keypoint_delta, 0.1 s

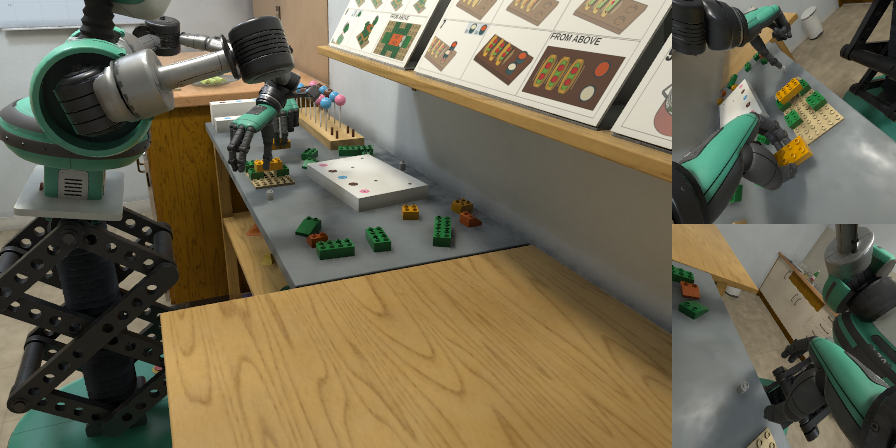R -189 370 1167, -12 97 -21, -51 -24 -83, 79, tips 15 0 124, 23 94 125, 6 94 125, -10 41 65, -21 40 58. L -160 391 1452, 0 100 0, -28 0 96, 25, tips 16 -26 124, 23 -67 125, 6 -66 125, -10 -40 62, -21 -39 56. Base. Camera 1267, -1 40 91, 100 1 0

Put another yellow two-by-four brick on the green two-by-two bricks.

R508503455492500512540501481t500499500i500500500m500500500r500499501l500499501 L479490448501501483495501512t504464484i498519494m499519492r500500497l500500498 B500500500
